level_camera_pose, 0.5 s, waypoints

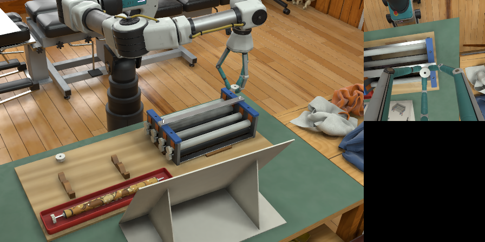R 207 796 1323, -1 100 0, 99 1 -12, 22, tips 0 -15 198, 15 10 199, -17 10 199. Base. Camera 958, 2 58 81, 100 -4 0
R552699581499600500599501488022t500500500i500500500m500500500 B500500500

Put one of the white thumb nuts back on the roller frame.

R558704583500600500600500492007t500517494i476488490m525485489
